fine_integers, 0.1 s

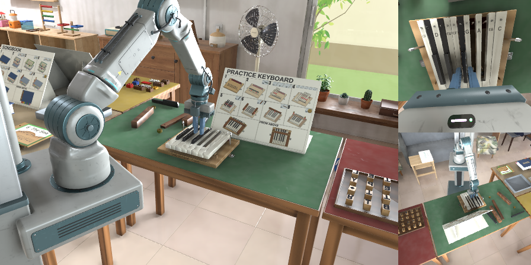R 588 145 858, -1 -1 -100, 38 -92 0, 16. Base. Camera -200 -787 1431, 58 69 -43, 77 -64 2
58775,14538,85825,30762,6112,-130,1589,0,0,0

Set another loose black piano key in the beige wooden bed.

58742,14458,88712,30765,6111,-151,1589,-1,0,3
